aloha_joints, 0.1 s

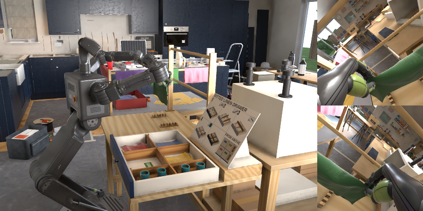R joints 114 32 -92 104 66 -91 85, 534 -112 329, 17 -4 -98, 96 -24 17, 0, tips 16 38 124, 24 50 125, 5 49 124, -10 43 56, -22 42 51. L joints 118 36 -103 91 82 -56 44, 596 113 327, 17 -6 -98, -94 30 -18, 0, tips 16 -41 123, 23 -54 125, 7 -52 124, -10 -43 56, -22 -42 51. Torso joints 375. Base. Camera -535 -1588 717, 54 79 -28, 83 -56 0
[2.058, 0.626, -1.804, 1.583, 1.431, -0.975, 0.765, 0.00, 0.016, -0.041, 0.123, 0.023, -0.054, 0.125, 0.007, -0.052, 0.124, -0.010, -0.043, 0.056, -0.022, -0.042, 0.051, 1.992, 0.556, -1.609, 1.823, 1.145, -1.592, 1.476, 0.00, 0.016, 0.038, 0.124, 0.024, 0.050, 0.125, 0.005, 0.049, 0.124, -0.010, 0.043, 0.056, -0.022, 0.042, 0.051, 0.375, 0.000, 0.000, 0.000]

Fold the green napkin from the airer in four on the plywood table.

[2.057, 0.626, -1.804, 1.582, 1.432, -0.975, 0.764, 0.00, 0.017, -0.054, 0.118, 0.022, -0.046, 0.122, 0.006, -0.046, 0.122, -0.010, -0.043, 0.056, -0.022, -0.042, 0.051, 1.991, 0.555, -1.609, 1.823, 1.144, -1.592, 1.476, 0.00, 0.017, 0.052, 0.118, 0.022, 0.043, 0.122, 0.005, 0.043, 0.121, -0.011, 0.043, 0.056, -0.021, 0.041, 0.051, 0.375, 0.000, 0.000, 0.000]
